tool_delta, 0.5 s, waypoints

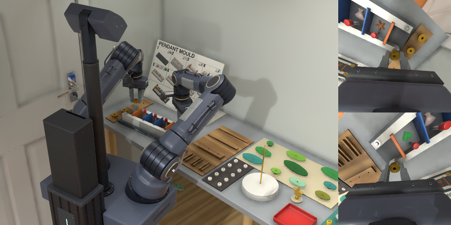R 53 1167 1837, 0 100 -1, -37 1 93, 27. L -158 1147 2004, -1 100 -1, -96 0 29, 27. Camera 1236, 0 52 85, 100 0 0

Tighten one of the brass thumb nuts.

R500501500500500500491 L500499513500499500491
